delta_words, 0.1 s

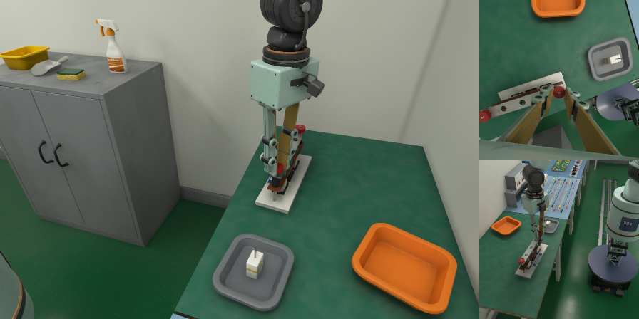R 89 407 594, 0 100 0, -77 0 -64, 30. Base. Camera 543, 0 56 83, 100 0 0

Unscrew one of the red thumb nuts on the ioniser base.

R right 1 ccw 19 close 30 B500500500
